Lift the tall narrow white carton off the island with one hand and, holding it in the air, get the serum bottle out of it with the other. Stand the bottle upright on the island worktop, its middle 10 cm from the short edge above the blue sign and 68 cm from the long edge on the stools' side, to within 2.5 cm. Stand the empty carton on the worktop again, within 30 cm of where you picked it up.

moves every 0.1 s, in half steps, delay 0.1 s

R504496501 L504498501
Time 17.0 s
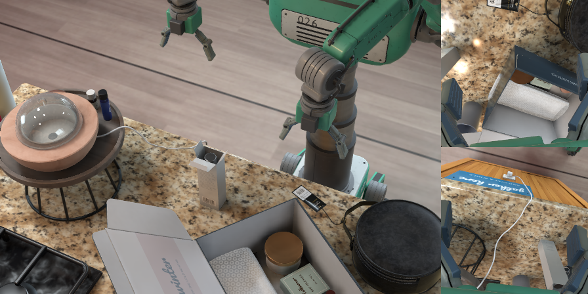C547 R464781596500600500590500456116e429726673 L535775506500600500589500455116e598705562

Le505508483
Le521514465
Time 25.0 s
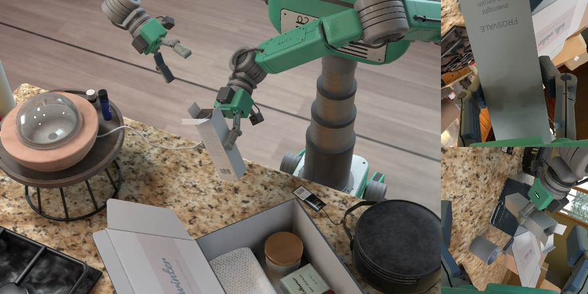C547 R461778575566548442537413469116e418759690 L483787522464529411577456454052e575727557

R512498481488502487500 L522462506475504468500e503492505
R513498482488502487500 L522464506475506468500
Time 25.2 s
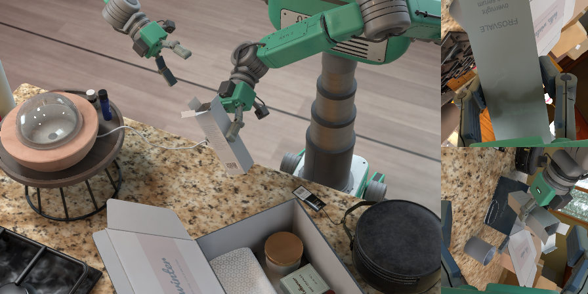C547 R462778573568543440532410472116e418760690 L485782522466525409571443458052e576725558

R512498484488502487500 L523464507475506468500
R510498485488504487500 L522468509477504469500e501488511
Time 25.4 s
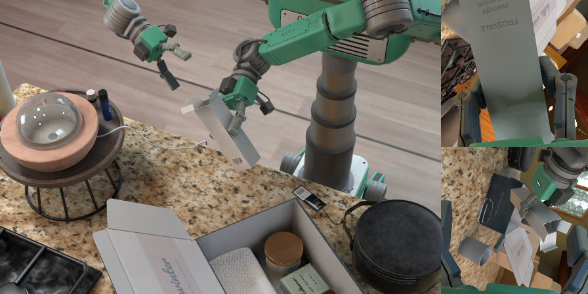C547 R463778571569537438528407476116e418761689 L487779523467521408562432462052e577723559

R512498484487504488500 L522474509477504469500e501498499
R512498481488502487500 L522484506475504468500e499498504
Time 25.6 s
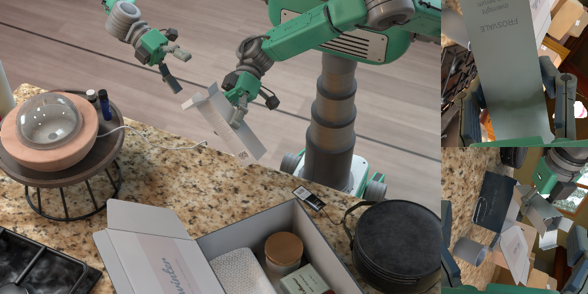C547 R463778569570531436523405480116e417762688 L489776524467517407553422467052e578720561

R512500481488502487500 L522488506475504468500e495492517
R510498485488502487500 L522490509475506468500e498498509
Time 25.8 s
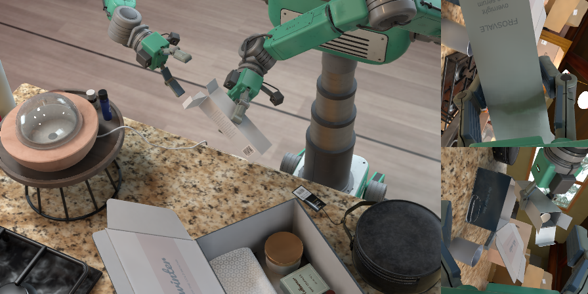C547 R464779567571525434518403484116e417763687 L491775524468513406543414473052e579720561

R512498487488502487500 L522490509475506468500e501502499
R517496478486502485500 L523492507477504466500e499498504
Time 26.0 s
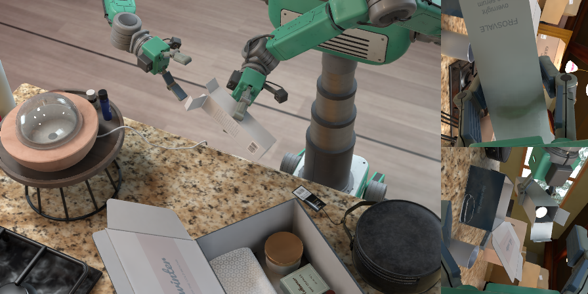C547 R465779565572518433514402488116e416764686 L493774525467509406532407480052e579718562

R524496470486502485500 L522490506477504469500e496496507
R536494462485502484500 L520490507477504469500e500500500
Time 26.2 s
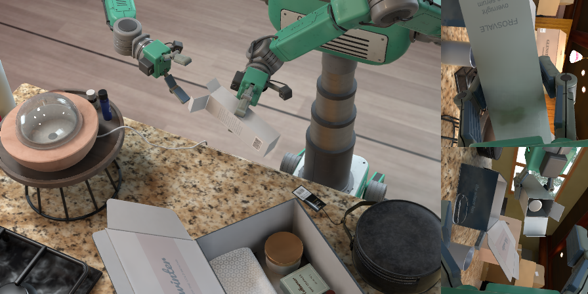C547 R466779563572511432508401492116e416766684 L495773526466505406520403487052e580718562

R547490456482502481500 L520492507478504470500
R548490457483502483500 L517494505482504476500e499496507
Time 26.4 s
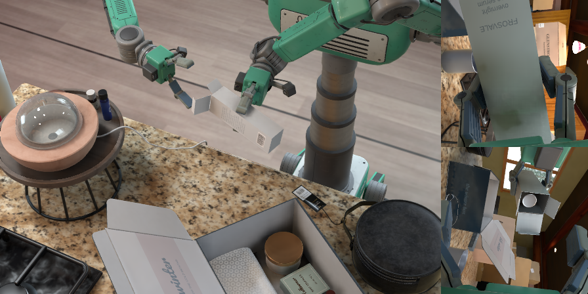C547 R469779559572504431503400497116e415767680 L497773526465501406509400495052e580717562

R539492465487502488500 L513494503486504482500
R524492482491500492500 L510494504492502488500
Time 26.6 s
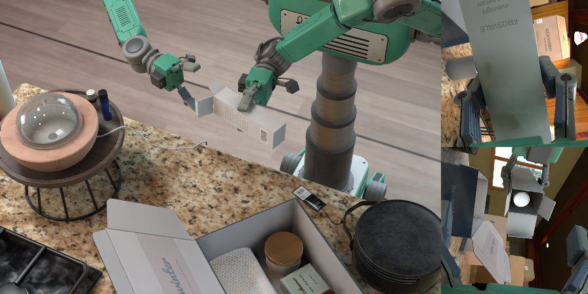C547 R474778554572495431496400503116e415770674 L498772527463498407499400502052e581716563

R514494493 L504494504
L502496504499500499500
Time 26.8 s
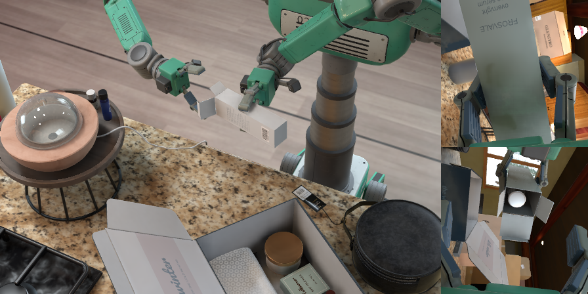C547 R477778552572490431493400507116e415773670 L499772527462497407494400506052e581715564

hold
hold
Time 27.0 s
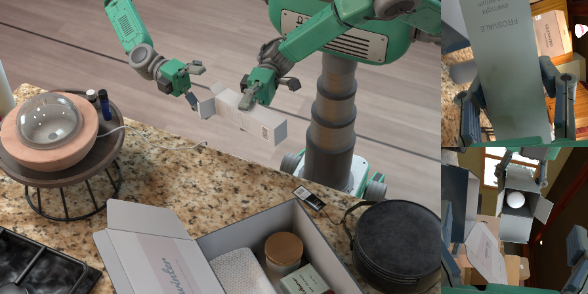C547 R477777552572490431492401507116e415773670 L499772527462497408494400506052e581715564

hold
R510496495497500497500 L504494501497500497500
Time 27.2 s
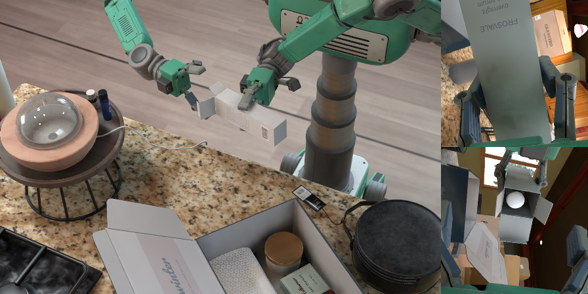C547 R477777552572490431492401507116e415773670 L499772527462497408494400506052e580715564

R518494486494500495500 L504490501494500495500
R529492473488500489500 L503484503488500489500e496506496
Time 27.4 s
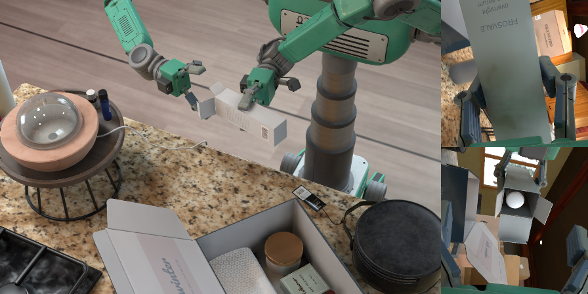C547 R477777551571489431492401508116e415774669 L499772527462496408493400507052e580715565

R540490464482500484500 L500480503485500484500e498510487
R546488458479500479500 L500478503479500479500e499512486
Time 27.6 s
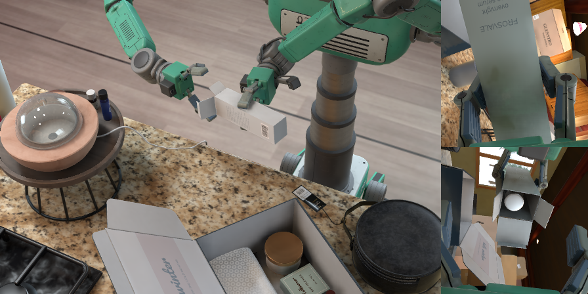C547 R480777549571484432488401511116e415776665 L499771527462494408490401511052e580715565

R546486460477500474500 L499474504476500476500e497508495
R535484472476502473500 L499472507474500475500e493502505
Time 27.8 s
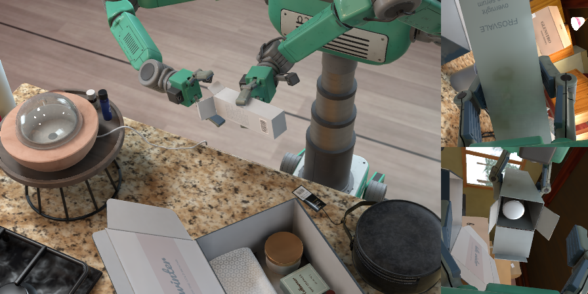C547 R484776544570474433481404518116e416783659 L498769527461491408482403517052e581716563

R522486484474502475500 L498470509474500475500e493500507
R510488495474502475500 L495472512474500475500e493504502
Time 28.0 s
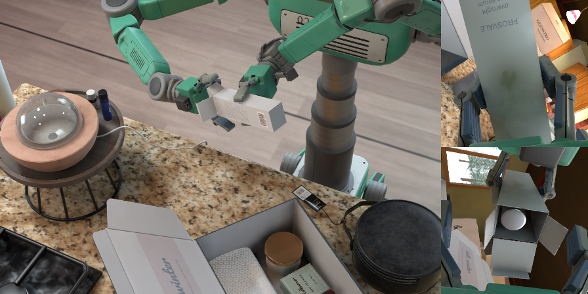C547 R488775541567462436472408526116e418791653 L498767528460486409473407525052e581716563

R506492500474500475500 L495474512474500475500e496506496
R501494501476500476500 L498474506477500477500e499500504
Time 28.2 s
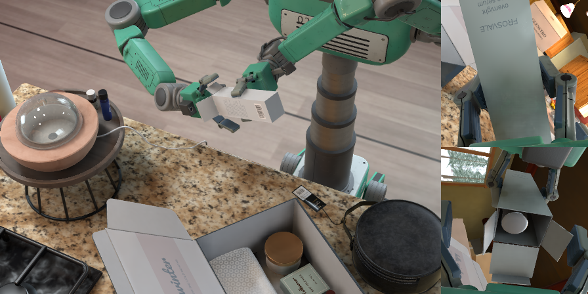C547 R489774540562450440464413535116e420798650 L497764529459482411465413534052e581715564

R503494503480500480500 L503472500479500481500e502490513
R503494503486500485500 L514464493485500487500
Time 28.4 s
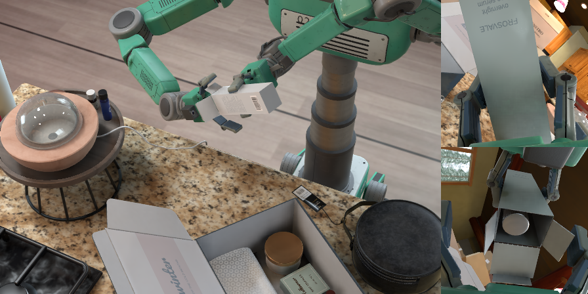C547 R489773540558440444457420542116e422803647 L496762529457478412458419541052e581715564

R504492504490500491460 L522460487491500492500
R504496501496500496460 L527462479
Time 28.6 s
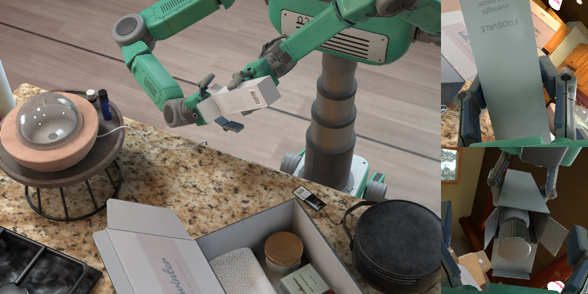C547 R488773540554434448452425546116e424807645 L497759529456475414453424546052e582713566

R506498500499500499460 L527466479
L523474483
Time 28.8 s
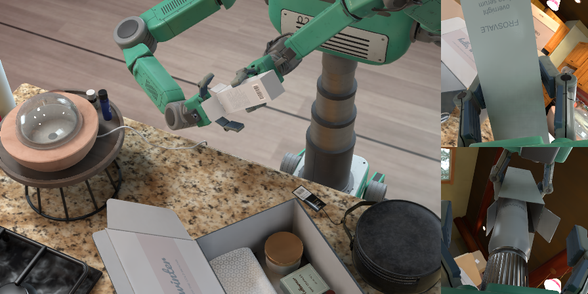C547 R489773540553432449451427548116e425808644 L499755527455475414452426547052e585710566

L516482490
R503494503500500500460 L508490497500500500500
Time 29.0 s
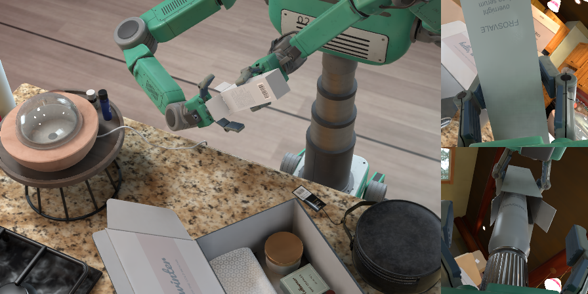C547 R489773540552432449451427548108e425808644 L501752525455475414452426547052e588708565

R503496503500500500460
R503496503500500500460
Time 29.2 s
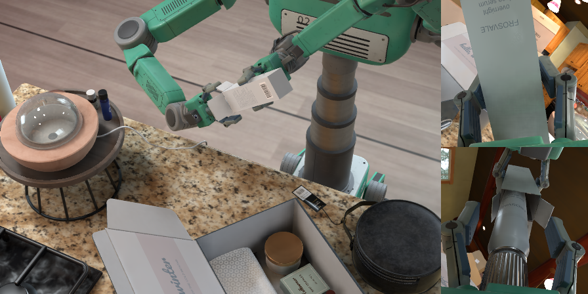C547 R489773540552432449451427548076e425808644 L502751524455475414452426547052e589708565

R504496501501500501460
R504496501501500501467
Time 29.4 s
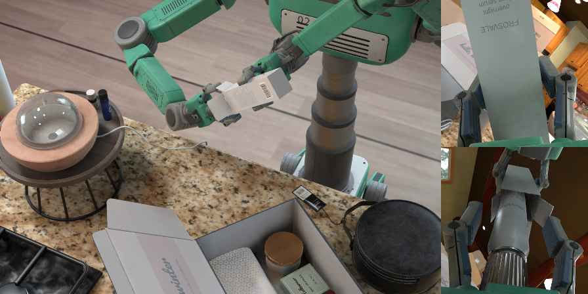C547 R489773540552431449451427548061e425808644 L502751524455475414452426547052e589708565

hold
hold
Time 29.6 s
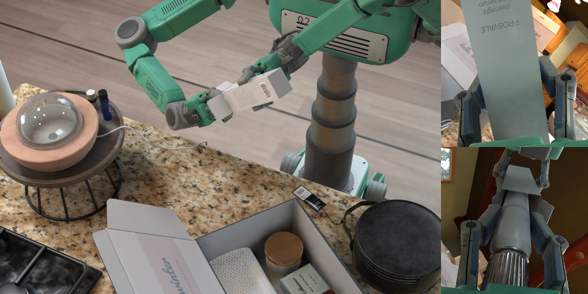C547 R489773540552432449451427547033e425808645 L502751524455475414452426547052e589708565

R500498503 L508492497
R498502506500500500494 L512486492
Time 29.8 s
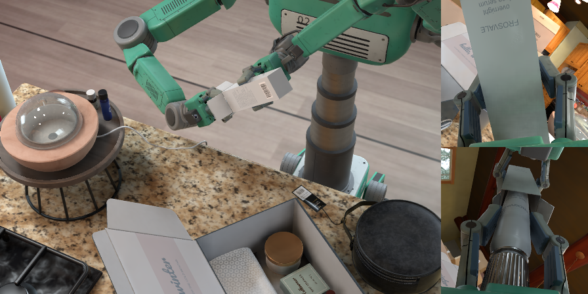C547 R489773540553432449451427547033e425808645 L502751524455475414452426547052e589708565

R492510512 L519476485e522494487
R488516519 L526468480
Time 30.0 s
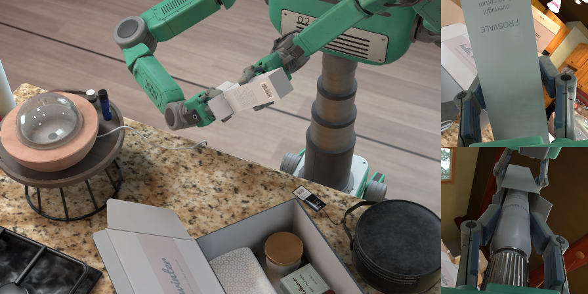C547 R488774540552432449451427547033e425808645 L503750523455475414452426547052e591707565

R484522521502500504500 L530466476503500503500
R486522519505500507500 L530468476506500508500
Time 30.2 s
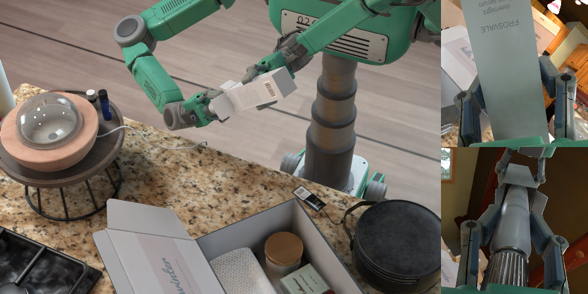C547 R486776542552432449451427547033e424808647 L505748521455475414452426547052e594706564

R488516513512500513500 L523482483511498515500
R492512506518500519500 L515494489516498522500
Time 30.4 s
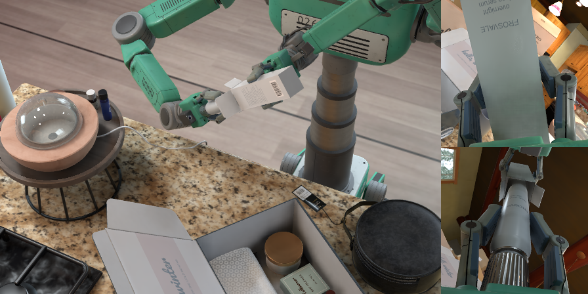C547 R485778544554434448453425546033e423807650 L508745518456476414454424545052e598704563

R495508503523500526500 L505506497520498529500
R499506501526498528500 L500514500523498531500e489528467
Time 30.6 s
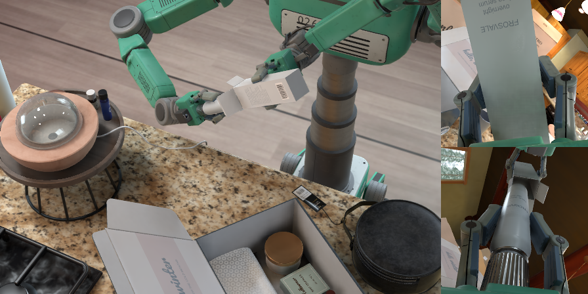C547 R483780545558441444458419541033e421803654 L509744517458477412459418541052e599704561

R500504500527498532500 L499518501525498532500e487532467
R501504499529498531500 L500518500525498532500e488530468
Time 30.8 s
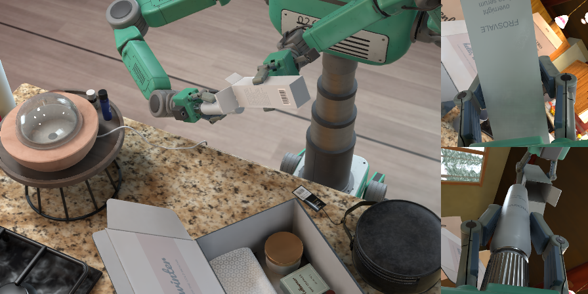C547 R483781545563452439466412533033e419798657 L509746517461480410468411533052e599707558

R501504499529500531500 L501516501523498534500e487530472
R501504499529500531500 L500516503523498534500e487530472
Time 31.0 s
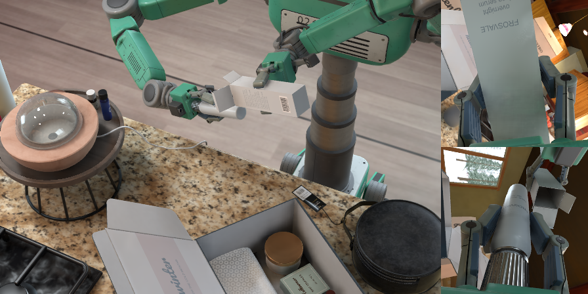C547 R482782545568466435476406524033e417791659 L508748517464484408479406525052e598709555

R500506500527500532500 L500516503525498532500e488530474
R500504500529500531500 L499516501525498532500e490530475
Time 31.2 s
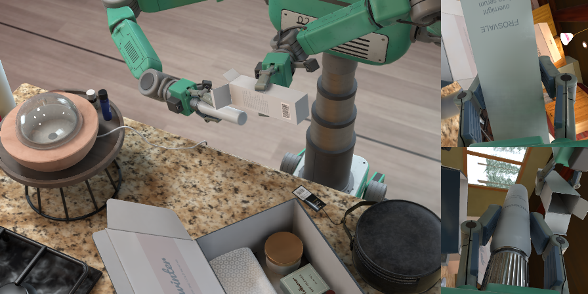C547 R482783544571480433486402514033e416783660 L508750517467487407490402517052e597712552

R500506500527500529500 L500518500525498532500e490530475
R500504500527500529500 L500518503525498532500e490530475
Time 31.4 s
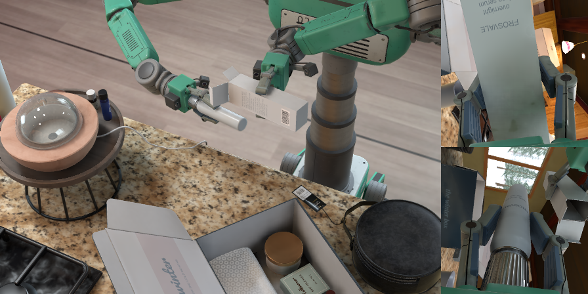C547 R482784544572495431497400504033e415775661 L507752517469492405502400508052e597715550

R500504500529498531500 L500516503525498532500e491530476
R501502499529498531500 L500518503525498532500e491520489
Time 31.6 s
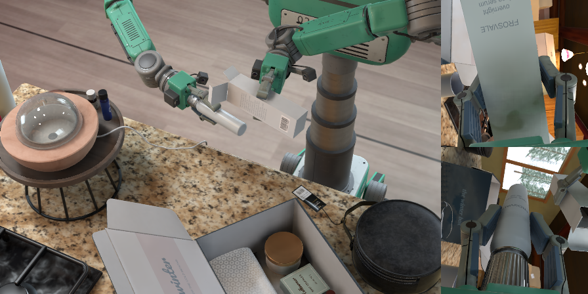C547 R481786544572509431507400495033e416765660 L507754517470497405513401499052e597717547

R500504500529500531500 L500518500525498532500e490508499
R499508501529500531500 L500518503523498534500
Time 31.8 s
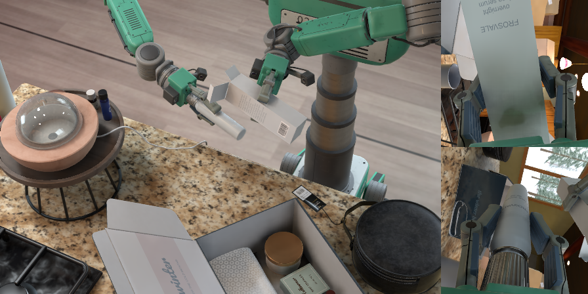C547 R481787544571523434518403485033e418754659 L507756517471502404525404490052e596719546

R499512501527500532500 L499522504525498532500
R499518499527500532500 L499530501525498532500
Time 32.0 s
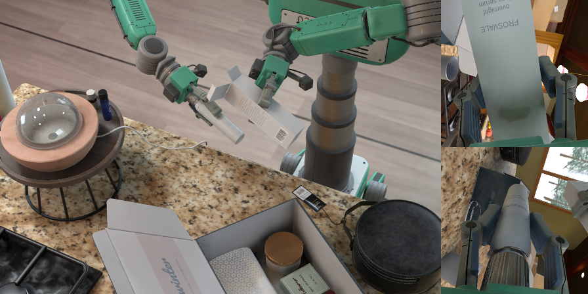C547 R481788544568537437528407475033e422742656 L506758517471507404536408483052e596720545

R499522499529500531500 L499536501525498532500
R497526500529500531500 L499540501525498532500e494544471
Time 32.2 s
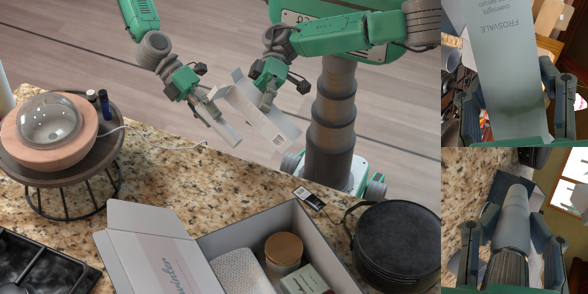C547 R480790544563551441538414467033e427732653 L505762517471512405547415475052e596722543

R499526501529500531500 L500544503525498532500e495550469
R499526501526500531500 L499546501525498532500e495550469
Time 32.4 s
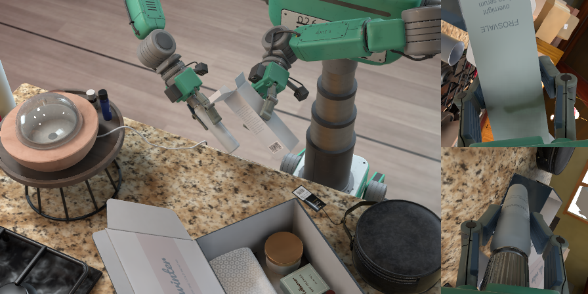C547 R479793544557563447547422458033e434723649 L505766518470517406556424468052e596726540

R499526501527500529500 L499548501525498532500e495548472
R497526503529500531500 L497548503523498534500e497548473
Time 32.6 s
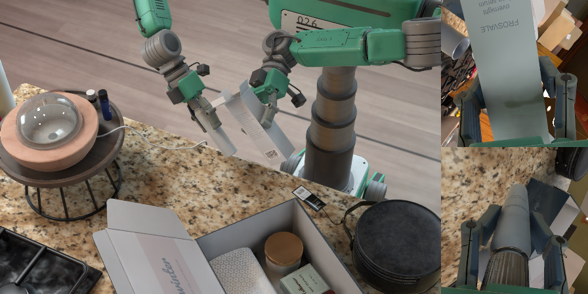C547 R479796544549574454555432451033e442716644 L505771518469522408565434463052e596731537

R497526503529500531500 L499550504525498532500e500552473
R499526501529500531500 L499548504525498532500e503554473
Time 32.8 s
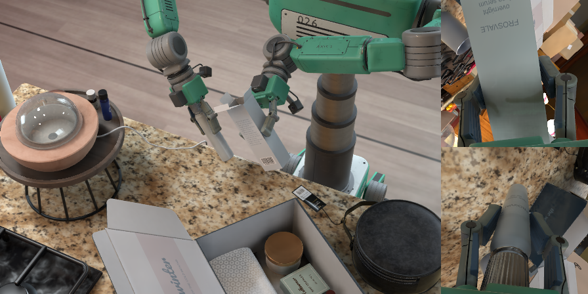C547 R478799544541583462562444445033e450711638 L504777518467526409573445458052e596736534

R499524501527500529500 L499548501525498532500
R497526500526500531500 L497550503523498531500
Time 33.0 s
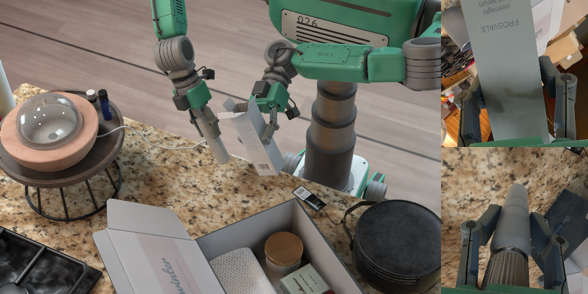C547 R477803544532590471567457440033e459707632 L504782518465530411579458454052e596741531

R496526502526500531500 L499558501522498530500
R497530503526498528500 L499568504520498529500
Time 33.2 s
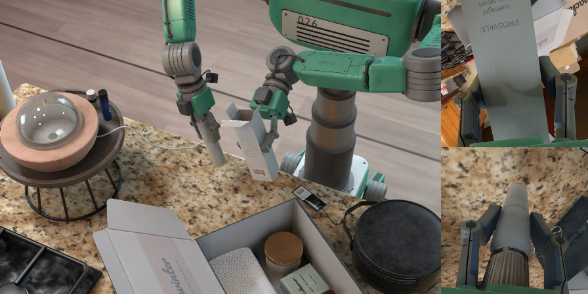C547 R477805544522595479571470436033e468705626 L503787518462533414583471452052e597746529

R497534503523498526500 L500580503518500524500
R500540503520500523500 L500584503514500520500e495546490
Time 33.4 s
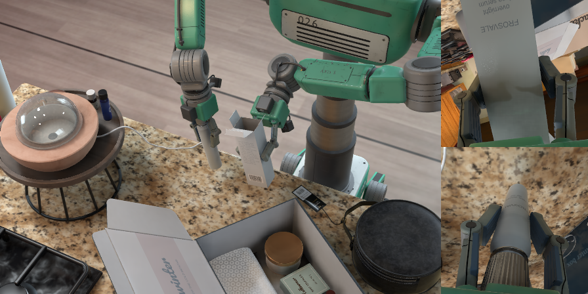C547 R476809544512599489574484434033e476705620 L503794518459535416586484451052e597751527

R500538503517500517500 L503574503511500515500e493534496
R500532503511500512500 L503556503508500512500e492518501
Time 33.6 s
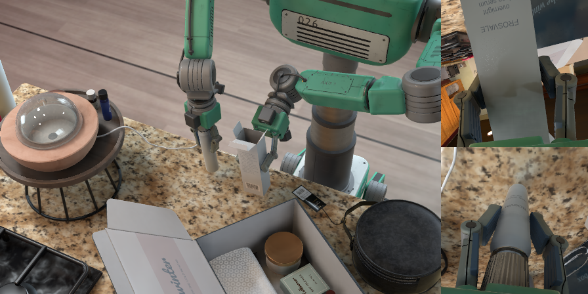C547 R476813544503600496575495434033e482707614 L502804518456537418587493451052e597757526

R502520504506500505500 L503532503e496500502
R503508503502500504500 L501510501503500503500e492490506
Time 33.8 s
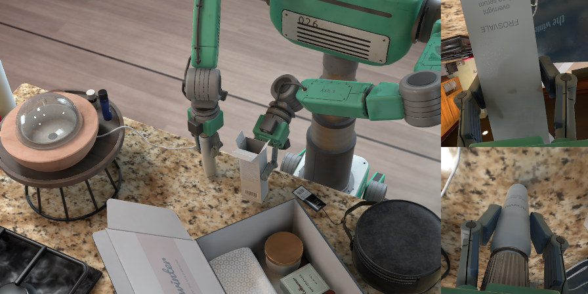C547 R475817544499600501575502434033e485710611 L503810518455537419587498451052e597759525

hold
R500496503
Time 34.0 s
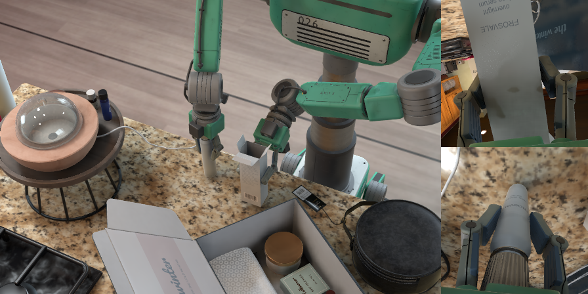C547 R476819544497600502575503434033e486710609 L503812518454537419587500451052e596757526

L503498503
hold
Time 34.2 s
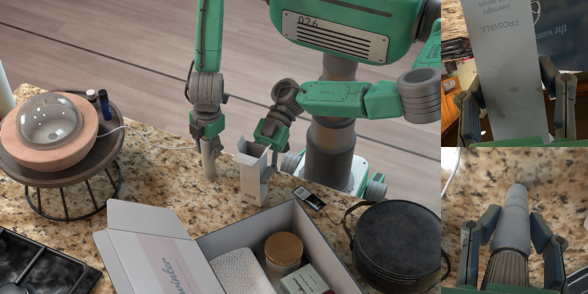C547 R476819544497600502575504434033e487710609 L503812518454537419587500451052e596757526

hold
L501496501
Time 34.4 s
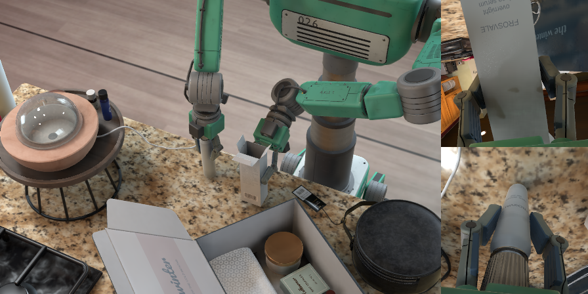C547 R475819544497600502575503434033e487710609 L503812518454538419587500451052e596757526

hold
hold
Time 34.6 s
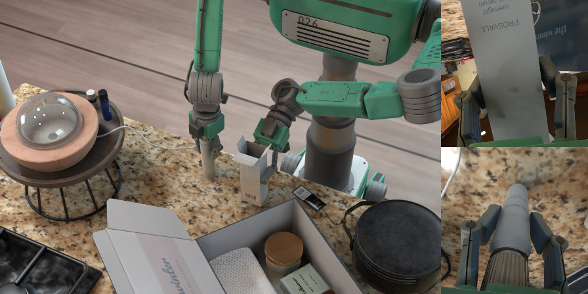C547 R475819544497600502575503434033e487710609 L503812518454538419587500451052e596757526

L500496503
hold
